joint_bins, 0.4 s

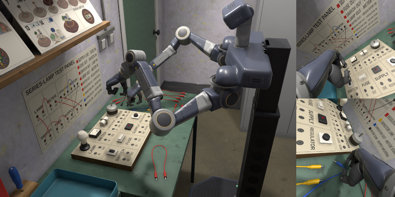R joints 18 103 -138 67 -23 21 138, 616 -83 38, 0 0 -100, 67 74 0, 11, tips 17 27 106, 18 64 108, 6 44 74, -10 40 66, -22 39 60. L joints 41 84 -51 89 57 -99 33, 569 228 283, 0 0 -100, -100 0 0, 10, tips 18 -30 106, 18 -65 107, 6 -43 75, -10 -40 66, -22 -39 60. Torso joints 575. Base. Camera 78 1194 874, 29 -82 -50, -95 -30 -5

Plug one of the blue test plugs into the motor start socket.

125 123 124 125 129 123 131 25 128 128 128 128 128 128 128 128 128 128 129 128 129 128 127 128 128 128 128 128 128 128 27 128 128 128 128 128 128 128 128 128 128 128 128 128 128 128 128 128 128 128
